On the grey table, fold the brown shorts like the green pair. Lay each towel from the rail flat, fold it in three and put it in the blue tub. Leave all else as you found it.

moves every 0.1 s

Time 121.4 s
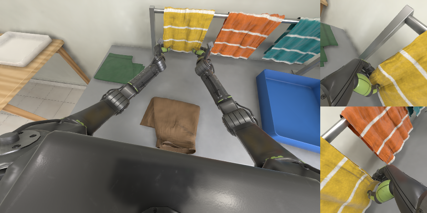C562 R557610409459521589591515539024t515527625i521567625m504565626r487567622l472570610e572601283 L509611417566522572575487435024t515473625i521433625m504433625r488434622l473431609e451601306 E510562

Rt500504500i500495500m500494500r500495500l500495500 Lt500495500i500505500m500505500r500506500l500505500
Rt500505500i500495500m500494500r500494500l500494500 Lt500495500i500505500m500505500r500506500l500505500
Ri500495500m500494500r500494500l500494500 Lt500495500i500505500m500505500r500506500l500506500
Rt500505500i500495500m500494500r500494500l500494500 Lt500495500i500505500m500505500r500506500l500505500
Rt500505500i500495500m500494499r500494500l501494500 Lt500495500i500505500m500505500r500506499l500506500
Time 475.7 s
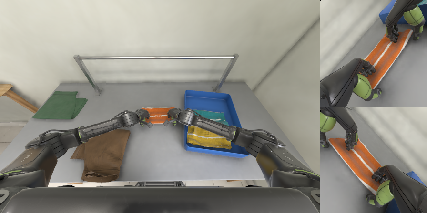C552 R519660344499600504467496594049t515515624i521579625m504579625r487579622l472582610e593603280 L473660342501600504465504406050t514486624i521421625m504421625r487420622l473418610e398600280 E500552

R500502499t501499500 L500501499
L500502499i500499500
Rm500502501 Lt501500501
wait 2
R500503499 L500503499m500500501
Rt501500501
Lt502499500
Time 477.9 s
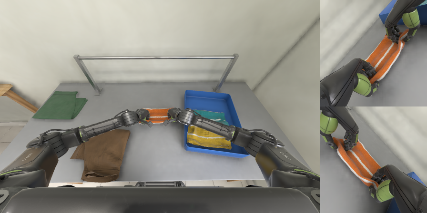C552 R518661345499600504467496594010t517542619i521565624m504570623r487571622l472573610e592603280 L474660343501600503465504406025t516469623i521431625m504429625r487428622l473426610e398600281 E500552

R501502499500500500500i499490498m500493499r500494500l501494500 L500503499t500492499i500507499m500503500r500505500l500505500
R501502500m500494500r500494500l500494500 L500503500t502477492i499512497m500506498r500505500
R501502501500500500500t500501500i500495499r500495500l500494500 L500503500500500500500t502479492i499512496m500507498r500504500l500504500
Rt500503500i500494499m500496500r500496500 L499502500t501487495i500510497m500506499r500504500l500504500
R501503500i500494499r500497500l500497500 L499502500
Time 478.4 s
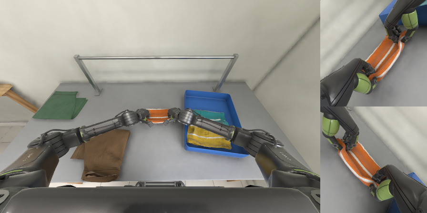C552 R518661346499600505467495594002t517545619i520561624m504563623r487563622l473565610e592603280 L474661344502600504465504406001t517453618i521438623m504436623r487435622l472433610e399601281 E500552

R501503500t500507498i500492498m500496500r500497500l500498500 L499502500i500508498m500503500r500503500l500503500
R501503500500500500500t500510496i500490497m500495499r500497500l500498500 L499503500500500501500t501491496i499509498m500504500r500503500l500503500
R501503501t500511496l500498500 L500503501t501490496i499510498
R501503501500501500500t500512495i500489497m500495499r500498500l500498500 Lr500502500l500502500
R501502501t500512495r500498500l500498500 L499503500500499500500t501488495i500510497m500503499r500502500l500502500
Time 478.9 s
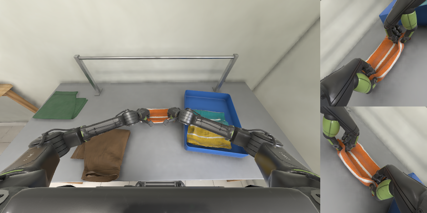C552 R518661347498600506467494594000t518545620i521560624m504560624r487560622l472562610e591603281 L474661345502600505465505406000t517454619i520440624m504439623r487439622l472437610e399601282 E500552

Rt500513495i499488496m501495499r500498500l500498500 L499503501t501487495i500511497m500504499r500503500l500502500
R501503501i499487495r500498500l500498500
R501503501500500500500t501514494m500495499r500498500l500498500 L499503500500500501500t501487494l500502500
R501503500m500495498 L499503500t501486494i499513496m500504499r500502500
R501502500500500499500 Ll500502500
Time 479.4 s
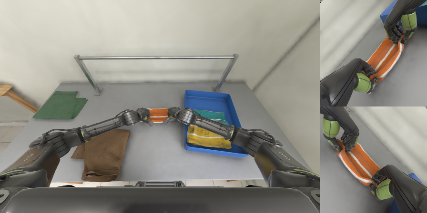C552 R518660347498600506467493594000t517545620i520561625m504559624r487557622l472559610e591603281 L475660346502600506465506406000t517454620i521440625m504440624r487442622l472440610e399601282 E500552

Rm500495498r500499500 L499503500t501485493m501505498
Ri500486495 Li500514495r500501500
R501503499500500500500 Ll500501500
Rt501514493l500499500 Lm500505498
hold
R501502499
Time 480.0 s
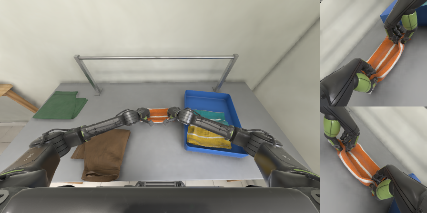C552 R518660348498600507467493594000t518546620i521561625m504559624r487556622l472558609e591603281 L475660346502600506466506406000t517454620i521440625m504441624r487443622l472442610e400601282 E500552

R501499499m501494498 L499500499t501484492
R501495499499500499500 L499496499500500501500
R502490500500500498500t500515493r500499500 L499491501501501501500r500501500
R501485501i499485495 L500486502502501501500m500505498
R501482502501500499500 L500482502502500501500
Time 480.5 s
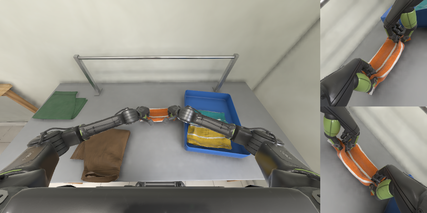C552 R518656347500600507467494594000t518545620i521560625m504558624r487556622l472558609e592602281 L474656346500600507465507407000t517453620i522440625m504441624r487444622l472442610e399600282 E500552

R501480503502500499500l500499500 L499481503502500501500
R501480504502500500500t501516493m500494498r500499500 L500480505503500500500l500501500
R501481505503500500500 L500481506503500500500
R501482507503500500500i500485495 L500481507503500500500
R500482507503500500500t501517492i500484494r500499500l500499500 L500482507503500500500
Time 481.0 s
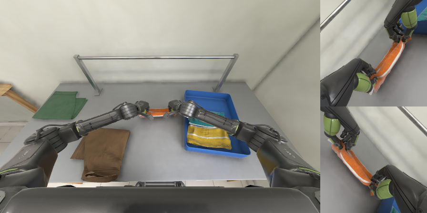C552 R519646351500599511467489594000t518545621i521560625m504558625r487555622l472557609e593599283 L474646350500599512465511407000t517453620i522440625m504441624r487444622l472443610e398597284 E500552

R500482507503500500500m500494497 L500482507503500500500
R500481507503500500500m500493497 L500481507503500500500
R500481506503500500500 L500481506503500500500
R500482505503500500500e501492506 L500482506503500500500e499492506
R500481504503500500500i498483494e501491507 L500481506503500500500e499491507
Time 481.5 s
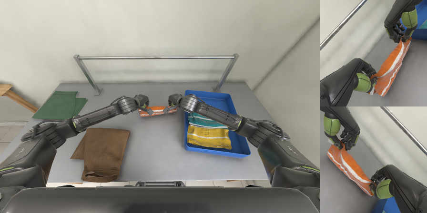C552 R519636355500599517467484593000t518545621i522560625m504558625r487554622l472556609e593595285 L474636354500598518465517408000t517453620i522440625m504441624r487444622l472443610e397594286 E500552

R500481504502500500500 L500481505502500500500
R500481504502500500500 L500481504502500500500
R500481504502500500500t500518492r500499500l501499500 L500480504502500500500
R500481503502500500500 L500480504502500500500
R500480503503500500500 L500481504502500500500
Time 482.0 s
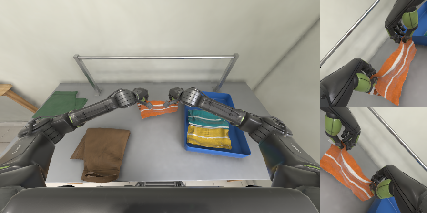C552 R518626357500598521467480592000t518546621i521560626m504558625r487553622l473555609e594592288 L474626357500598521465520409000t517453620i522440625m504441624r487444622l472443610e397590289 E500552

R500480503t501518491i499482493m501493497r500499500 L500481504502500500500
R501481503502500500500 L500480504503500500500
R500482502502500500500 L500482503
R500484501502500500500 L500484502502500500500
R500487501 L500487501
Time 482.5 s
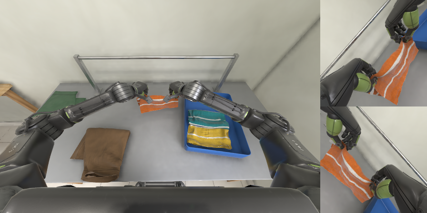C552 R518616359500597525467477591000t518546621i521560626m504558625r487552622l473555609e594589290 L474617359500597525465524409000t517453620i522440625m504441624r487444622l472443610e397587291 E500552

R500490500501500500500 L500491501
L500495500
R500498499 L500497499
hold
hold
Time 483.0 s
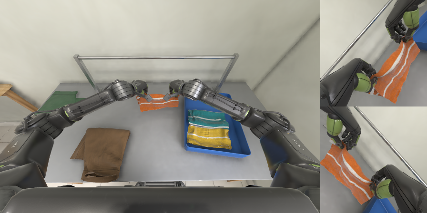C552 R518615359500597525467477591000t518546621i521560626m504558625r487552622l473555609e594588291 L474615360500597525465524409000t517453620i522440625m504441624r487444622l472443610e397586291 E500552

hold
R500496500 L500496500501500500500
R500492502501500500500 L500492501
R500487503 L500487503501500501500
R500484504501500500500 L501484504e502490507
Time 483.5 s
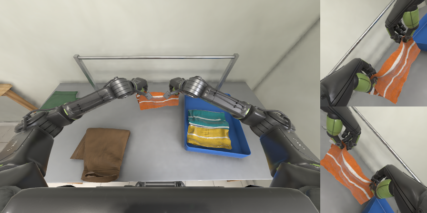C552 R518611361500597526467476591000t518546621i521560626m504558625r487552622l473555609e594587291 L474611361500596526465525410000t517453620i522440625m504441624r487444622l472443610e397585292 E500552

R500481505501500500500 L501482505501500500500
R500480505501500500500 L500480505502500500500
R500481504502500500500e498489507 L500481505
R500483504 L500482504501500500500
R500486503 L500486503
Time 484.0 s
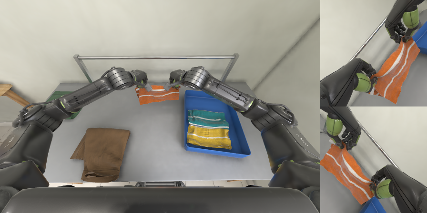C552 R518602364500596528467474591000t518546621i521560626m504558625r487552622l473555609e593582295 L474602364500596528465527410000t517453620i522440625m504441624r487444622l472443610e398580295 E500552

R500490502 L500490502501500500500
R501494501 L500495500
hold
R500499498501500500500
hold
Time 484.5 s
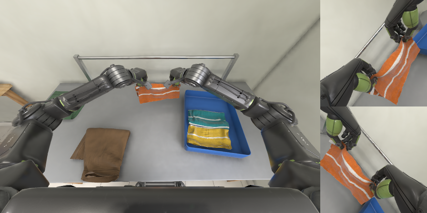C552 R518600364501596529467473590000t518546621i521560626m504558625r487552622l473555609e593580295 L474600365500596529465527410000t517453620i522440625m504441624r487444622l472443610e398579296 E500552

R500499499
hold
B500494500
B500485500
B500474500
